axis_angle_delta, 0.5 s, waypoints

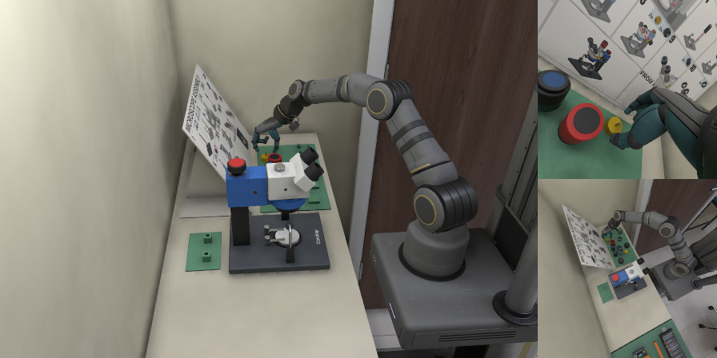R 418 -460 862, 0 0 -100, 97 -26 0, 26, tips 12 13 104, 12 65 105, 5 37 63. Base. Camera 468 766 1597, -4 -82 -57, -100 6 -2

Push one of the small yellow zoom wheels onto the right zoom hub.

position: -0.1 0.0 -2.3; thumb: 0.0 0.0 0.0; index: 0.0 0.0 0.0; middle: 0.0 0.0 -0.1
